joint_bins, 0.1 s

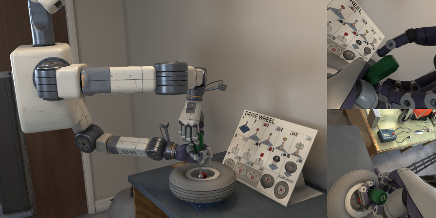R joints 89 22 -99 84 95 -98 -165, 550 -101 1107, 23 25 -94, -65 -68 -34, 39, tips 15 20 124, 21 74 126, 4 73 125, -13 74 121, -28 77 110. L joints 17 2 -44 81 -22 -6 127, 565 -157 1053, 23 -97 -3, -97 -23 5, 10, tips 15 -7 125, 19 -32 83, 6 -33 82, -9 -30 79, -18 -32 71. Torso joints 881. Base. Camera 85 -1429 1562, 24 94 -24, 96 -26 -6

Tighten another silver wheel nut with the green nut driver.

128 128 128 128 128 128 129 96 128 130 128 128 126 128 128 126 128 128 127 128 128 126 128 128 128 128 128 128 128 128 26 128 128 128 128 128 128 128 128 128 128 128 128 128 128 128 128 128 128 128
